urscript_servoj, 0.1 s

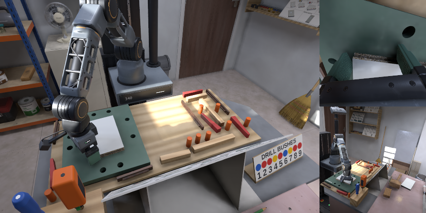R joints 32 38 96 0 46 34, 476 -259 900, 0 0 -100, -91 -40 0, 94. Torso joints 505. Base. Camera 932 -168 1420, -72 28 -63, 35 94 1
servoj([0.5569, 0.6596, 1.6727, -0.0013, 0.8033, 0.5994])
rq_move(0)
set_torso([0.505])
set_base([0.000, 0.000, 0.0000])

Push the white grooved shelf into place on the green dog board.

servoj([0.5622, 0.6336, 1.7205, 0.0011, 0.7817, 0.6192])
set_base([0.000, 0.000, -0.0002])
